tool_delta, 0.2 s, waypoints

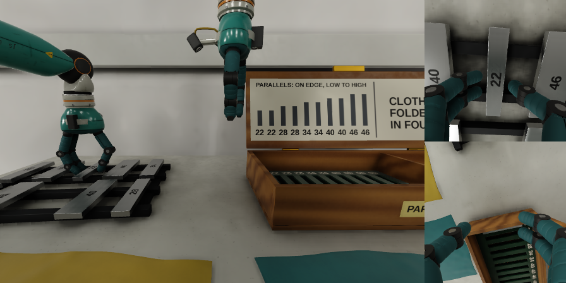R 37 10 326, -1 100 0, 18 0 98, 62, tips 0 -41 145, 12 38 147, -12 38 146. L -307 155 419, 0 100 1, 100 0 9, 33, tips 0 25 145, 12 -25 147, -12 -25 146. Base. Head 0 12. Camera 184, 0 21 98, 100 0 0

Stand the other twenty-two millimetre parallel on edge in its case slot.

R507499495500500531491t500505500i500495500m500495500 L500500502t500500500i500499500m500500500 B500500500 E501500
